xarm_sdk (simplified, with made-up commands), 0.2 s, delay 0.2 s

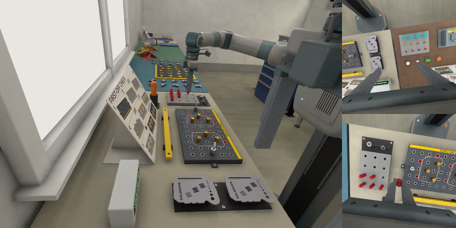R 559 -367 116, 0 -1 -100, 0 100 -1, 17. L 570 430 313, 0 0 -100, 0 100 0, 128. Base. Camera 746 580 485, -9 -87 -49, -100 7 6
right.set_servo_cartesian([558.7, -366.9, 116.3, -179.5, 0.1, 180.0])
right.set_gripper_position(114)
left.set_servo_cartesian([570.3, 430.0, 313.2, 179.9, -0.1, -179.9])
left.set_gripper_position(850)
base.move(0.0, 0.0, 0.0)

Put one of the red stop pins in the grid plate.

right.set_servo_cartesian([520.0, -262.1, 116.6, -179.9, -0.2, 180.0])
right.set_gripper_position(0)
left.set_servo_cartesian([570.1, 429.9, 313.3, 179.9, -0.1, -179.9])
base.move(0.0, -0.1, 0.0)
